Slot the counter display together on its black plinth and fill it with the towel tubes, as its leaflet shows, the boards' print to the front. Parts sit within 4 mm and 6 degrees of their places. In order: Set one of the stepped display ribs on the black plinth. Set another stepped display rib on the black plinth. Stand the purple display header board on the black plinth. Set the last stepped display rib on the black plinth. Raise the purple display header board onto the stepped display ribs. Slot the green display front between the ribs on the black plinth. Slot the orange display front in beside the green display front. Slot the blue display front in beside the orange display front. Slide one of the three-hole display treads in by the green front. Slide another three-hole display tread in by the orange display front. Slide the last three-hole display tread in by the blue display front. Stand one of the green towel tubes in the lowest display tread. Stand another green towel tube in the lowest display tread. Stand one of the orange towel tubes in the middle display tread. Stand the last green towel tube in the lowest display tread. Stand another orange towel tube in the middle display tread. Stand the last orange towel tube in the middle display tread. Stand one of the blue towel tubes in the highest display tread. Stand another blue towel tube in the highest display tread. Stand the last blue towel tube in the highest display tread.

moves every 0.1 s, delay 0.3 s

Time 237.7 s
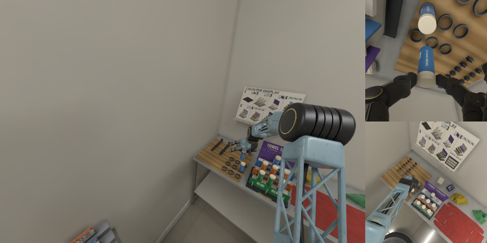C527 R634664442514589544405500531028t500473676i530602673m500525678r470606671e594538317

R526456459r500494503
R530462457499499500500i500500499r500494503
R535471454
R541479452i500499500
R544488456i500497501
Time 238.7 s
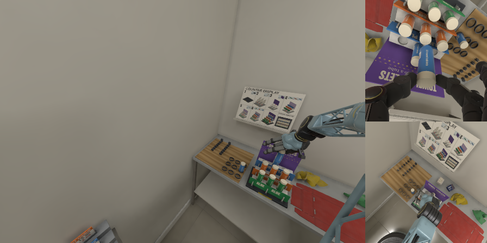C527 R668631396512589544404500528028t500473676i530595676m500525678r470595676e601523280

R520538514500499499500
R509532508
R502519502
R499508500
hold
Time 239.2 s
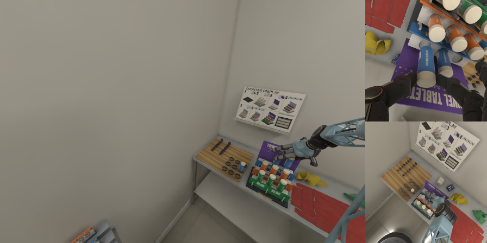C527 R684648400511589544403500525028t500473676i530595676m500525678r470595676e616533288

hold
R500499500
hold
R501500500
R501502500500500501500
R501505500
R500505500
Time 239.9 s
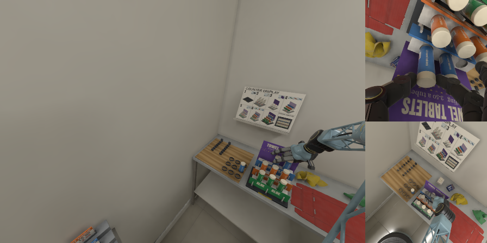C527 R685651400512589544403500526028t500473676i530595676m500525678r470595676e617533289

R499504500
hold
hold
hold
R500502500t500507498m500488497
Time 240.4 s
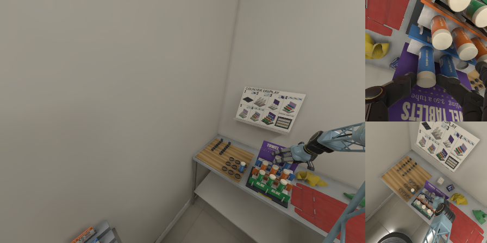C527 R685654400511589544403499526028t500473676i530595676m500525678r470595676e618534289

R500504500t500503499m500496499
R500504500t500499500m500500499
Rm500500499
Rt500499500m500500499
Rt500499500m500501500
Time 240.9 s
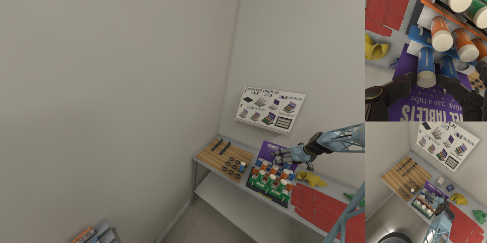C527 R685655401511589544403499526030t500473676i530595676m500526678r470595676e619535289

R500498499t500498500m500501500
R500492498500501500500t500494500i500505497m500505500r500505497e493496501
R498486495500503500500t500495500i500515492r500517491
R491488486499509499500i500517491r500517491
R484494476497515498500i500520487r500516490
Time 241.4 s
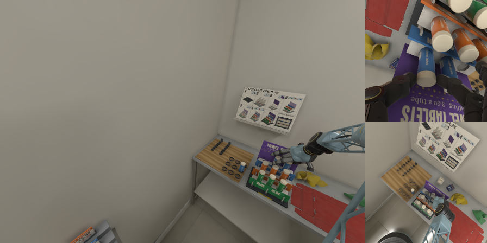C527 R685654400511589544404499526036t500469676i530596675m500529678r470596676e617534289

R478497480497518498500i500514490r500512491e463483500
R476499487497518499500i500511492r500510492e467488503
R476502491496518499500i500506495r500508493e470491506
R471503497496517499500e473494509
R467505503497516499500i500502498e476496511
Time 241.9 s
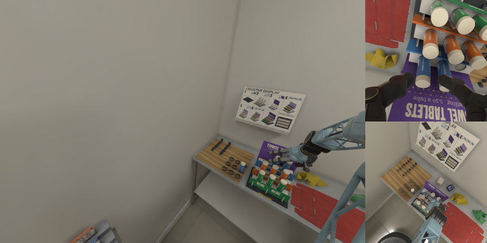C527 R677650391523590537413502550043t500466676i530622659m500532678r470620661e601526289

R467505507497516499500i500504496e479499513
R466506508497515500500e483500513
R459509512497514500500e489502513
R452512517497513500500e493505516
R452517526498511500500i500503497e493510525
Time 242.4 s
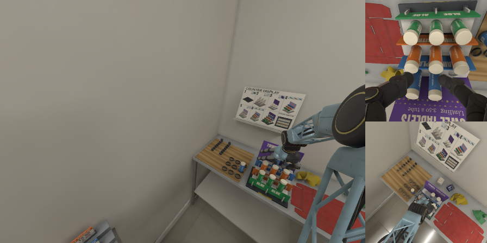C527 R660653392533591523432506573043t500466676i530622659m500532678r470624657e589524294

R455522538498508500500
R461529547498506500500i500503497
R468533552499505500500i500505496
R475534550499504500500
R481536547i500503497
